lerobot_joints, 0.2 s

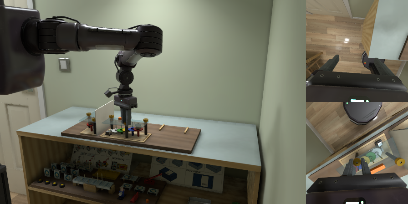R joints 85 72 -104 114 -74 -9 158, 386 -323 106, 0 -1 -100, 46 89 -1, 24. L joints 142 56 -148 92 -78 25 115, 480 420 290, 0 0 -100, 0 -100 0, 110. Torso joints 838. Base. Camera -648 -799 497, 92 31 -25, 32 -95 0
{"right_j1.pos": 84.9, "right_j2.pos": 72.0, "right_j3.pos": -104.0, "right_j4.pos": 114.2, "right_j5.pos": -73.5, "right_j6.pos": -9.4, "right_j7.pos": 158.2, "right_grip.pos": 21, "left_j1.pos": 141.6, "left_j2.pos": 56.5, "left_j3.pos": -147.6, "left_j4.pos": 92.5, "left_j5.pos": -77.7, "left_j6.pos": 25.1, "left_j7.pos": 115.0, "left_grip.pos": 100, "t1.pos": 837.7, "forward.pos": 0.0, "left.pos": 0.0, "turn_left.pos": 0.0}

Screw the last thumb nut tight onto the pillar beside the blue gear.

{"right_j1.pos": 84.7, "right_j2.pos": 71.7, "right_j3.pos": -103.9, "right_j4.pos": 113.8, "right_j5.pos": -73.5, "right_j6.pos": -9.3, "right_j7.pos": 159.1, "right_grip.pos": 35, "left_j1.pos": 141.5, "left_j2.pos": 56.4, "left_j3.pos": -147.6, "left_j4.pos": 92.3, "left_j5.pos": -77.6, "left_j6.pos": 25.1, "left_j7.pos": 115.0, "left_grip.pos": 100, "t1.pos": 837.7, "forward.pos": 0.1, "left.pos": -0.1, "turn_left.pos": 0.0}
